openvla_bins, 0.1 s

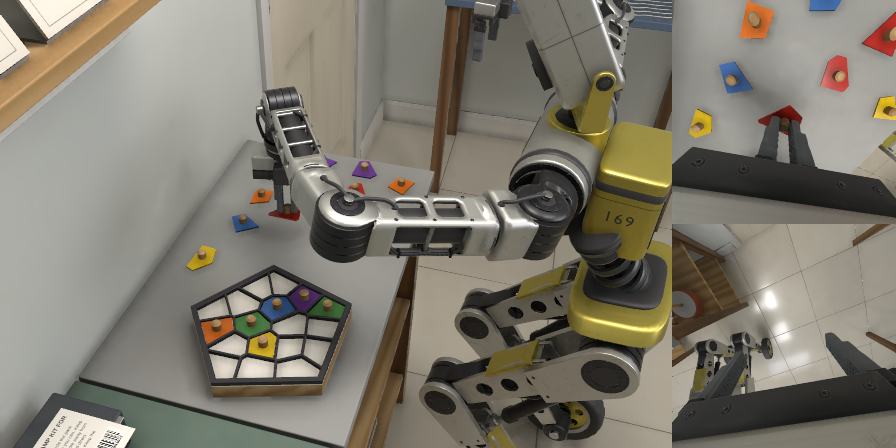R 347 -417 1661, 0 77 64, 44 -58 69, 110. L -90 -36 1324, 0 77 64, 100 3 -4, 14. Base. Camera 901, 0 -77 -64

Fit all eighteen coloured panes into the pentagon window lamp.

128 128 128 128 128 128 255 124 136 114 128 127 127 0 128 128 128
